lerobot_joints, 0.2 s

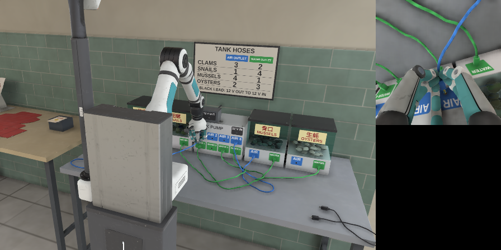R joints -1 29 104 0 34 -17, 644 8 100, 22 0 -97, 93 30 21, 12, tips 0 -12 145, 12 -1 144, 12 10 146, -13 6 144, -5 -3 141. Torso joints 619. Base. Camera -838 -469 751, 88 32 -34, 35 -94 2
{"j1.pos": -0.7, "j2.pos": 29.0, "j3.pos": 104.4, "j4.pos": -0.3, "j5.pos": 33.5, "j6.pos": -16.7, "grip.pos": 7, "thumb_x.pos": 0.0, "thumb_y.pos": -12.0, "thumb_z.pos": 144.6, "index_x.pos": 12.0, "index_y.pos": -1.5, "index_z.pos": 144.2, "middle_x.pos": 11.8, "middle_y.pos": 10.3, "middle_z.pos": 146.1, "ring_x.pos": -12.6, "ring_y.pos": 6.3, "ring_z.pos": 144.5, "little_x.pos": -4.6, "little_y.pos": -2.7, "little_z.pos": 140.9, "t1.pos": 619.4, "forward.pos": 0.0, "left.pos": 0.0, "turn_left.pos": 0.0}

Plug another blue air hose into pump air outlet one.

{"j1.pos": -0.8, "j2.pos": 29.8, "j3.pos": 103.2, "j4.pos": -0.3, "j5.pos": 33.9, "j6.pos": -16.7, "grip.pos": 0, "thumb_x.pos": 0.0, "thumb_y.pos": 0.0, "thumb_z.pos": 136.7, "index_x.pos": -6.4, "index_y.pos": 2.5, "index_z.pos": 131.9, "middle_x.pos": -4.4, "middle_y.pos": -5.8, "middle_z.pos": 132.5, "ring_x.pos": 3.8, "ring_y.pos": -5.0, "ring_z.pos": 133.1, "little_x.pos": 5.8, "little_y.pos": 2.1, "little_z.pos": 133.3, "t1.pos": 619.4, "forward.pos": 0.0, "left.pos": 0.0, "turn_left.pos": 0.0}
